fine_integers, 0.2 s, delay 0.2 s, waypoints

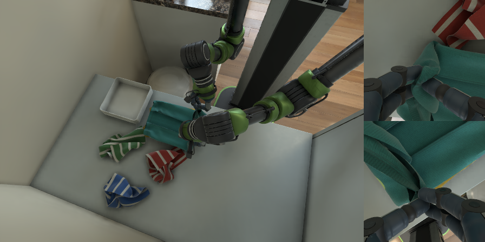R 382 -227 130, 12 -10 -99, -39 -92 5, 0, tips 0 -2 140, 12 2 143, -12 7 144. L 522 -190 126, -5 -1 -100, 18 -98 0, 0, tips 0 5 140, 12 -9 145, -12 -10 145. Base. Camera 709 -109 831, -32 -20 -93, -43 90 -5
38223,-22670,13007,29947,-6045,2059,0,0,-242,14043,1151,166,14257,-1152,671,14390,52212,-18979,12621,31202,2863,-835,0,0,523,14048,1152,-931,14505,-1151,-970,14515,0,0,0

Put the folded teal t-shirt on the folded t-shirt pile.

38733,-27382,12597,29796,-7399,1958,0,0,1390,12930,1151,-1059,13594,-1151,-973,13586,52705,-23393,12277,30985,3497,-628,0,0,-1208,13039,1151,908,13600,-1151,896,13583,21,-1,0
